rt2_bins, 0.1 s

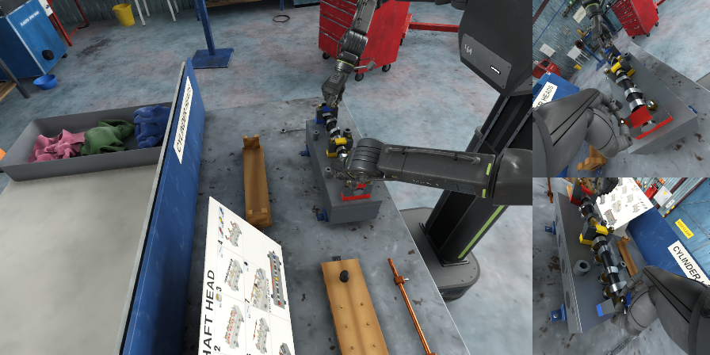R 444 -177 178, -2 -2 -100, 78 62 -3, 2, tips 14 29 89, 15 51 92, 5 37 53, -8 35 48, -18 34 44. L 501 179 180, 0 2 -100, -10 99 2, 2, tips 16 -28 90, 16 -50 91, 5 -37 54, -8 -34 49, -18 -33 44. Base. Camera 710 673 773, 0 -68 -73, -99 9 -9

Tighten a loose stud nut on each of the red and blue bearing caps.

0 128 128 129 128 127 105 255 127 127 129 127 130 129 128 128 128 128 128 128 128 128 128 128 128 128 127 128 105 255 128 130 129 128 126 129 128 128 129 128 128 128 128 128 128 128 128 128
